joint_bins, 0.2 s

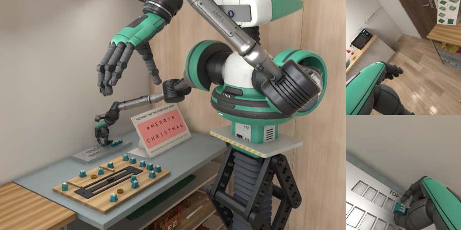R joints -11 58 21 45 42 -40 33, 238 -821 37, 0 0 -100, 32 -95 0, 15, tips 16 26 124, 15 68 125, 6 44 74, -10 40 65, -21 39 60. L joints 98 38 -50 75 62 -103 26, 562 248 575, 0 0 -100, -100 0 0, 96, tips 15 12 123, 21 -106 124, 4 -106 125, -13 -107 122, -28 -104 102. Torso joints 424. Base. Camera 875 902 728, -51 -81 -29, -84 54 -3

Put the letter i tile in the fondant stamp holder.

110 132 142 146 130 118 134 40 128 128 128 128 128 128 128 128 128 128 128 128 128 128 128 128 128 128 128 128 128 128 255 128 128 128 128 128 128 128 128 128 128 128 128 128 128 128 128 128 128 128
